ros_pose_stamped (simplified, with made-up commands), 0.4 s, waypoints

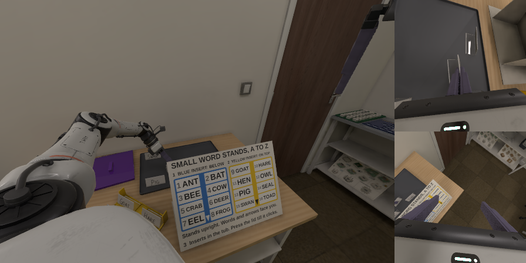R 562 36 521, 40 6 -91, 14 -99 0, 128. L 425 600 35, 37 -46 -81, -29 -88 37, 2. Base. Camera 130 68 588, 57 66 -50, 75 -66 0
right_pose: {position: {x: 0.5618, y: 0.0355, z: 0.5207}, orientation: {x: -0.976, y: -0.068, z: -0.208, w: 0.014}}
right_gripper: {position: 0.1280}
left_pose: {position: {x: 0.4252, y: 0.6005, z: 0.0352}, orientation: {x: 0.945, y: -0.104, z: 0.219, w: 0.220}}
left_gripper: {position: 0.0020}
base: {forward: 0.0000, left: 0.0000, turn_left: 0.000}

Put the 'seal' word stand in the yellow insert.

right_pose: {position: {x: 0.5616, y: 0.0353, z: 0.5209}, orientation: {x: -0.976, y: -0.068, z: -0.208, w: 0.014}}
left_pose: {position: {x: 0.4149, y: 0.5928, z: 0.0950}, orientation: {x: 0.944, y: -0.120, z: 0.215, w: 0.221}}
left_gripper: {position: 0.0000}
base: {forward: -0.0001, left: 0.0000, turn_left: 0.000}
